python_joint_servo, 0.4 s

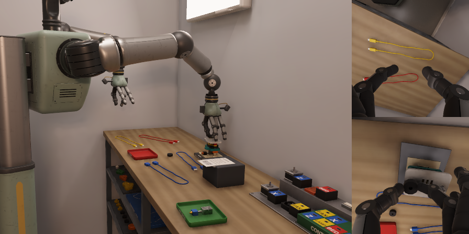R joints 103 13 -129 55 -66 30 -124, 685 -195 108, 0 0 -100, -20 -98 0, 19, tips 0 -19 144, 23 77 145, 0 18 146, -23 77 145. L joints 128 49 -127 110 -75 20 55, 503 305 210, 0 -1 -100, 0 100 -1, 39, tips 0 29 145, 23 -102 129, 0 -28 146, -23 -103 129. Torso joints 770. Base. Camera -394 -1235 431, 63 76 -16, 77 -64 2
right.servo_j([1.796, 0.220, -2.251, 0.962, -1.152, 0.530, -2.159])
right.gripper.move(0.019)
right.move_thumb(0.000, -0.019, 0.144)
right.move_index(0.023, 0.077, 0.145)
right.move_middle(0.000, 0.018, 0.146)
right.move_ring(-0.023, 0.077, 0.145)
left.servo_j([2.241, 0.863, -2.221, 1.914, -1.313, 0.355, 0.963])
left.gripper.move(0.039)
left.move_thumb(0.000, 0.029, 0.145)
left.move_index(0.023, -0.102, 0.129)
left.move_middle(0.000, -0.028, 0.146)
left.move_ring(-0.023, -0.103, 0.129)
torso.move(0.770)
base.move(0.000, 0.000, 0.000)

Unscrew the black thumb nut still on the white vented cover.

right.servo_j([1.833, 0.204, -2.343, 1.001, -1.067, 0.590, -2.601])
right.gripper.move(0.021)
right.move_thumb(0.000, -0.020, 0.144)
right.move_index(0.023, 0.077, 0.146)
right.move_middle(0.000, 0.018, 0.145)
left.servo_j([2.240, 0.862, -2.222, 1.912, -1.312, 0.356, 0.962])
left.gripper.move(0.040)
left.move_thumb(0.000, 0.030, 0.145)
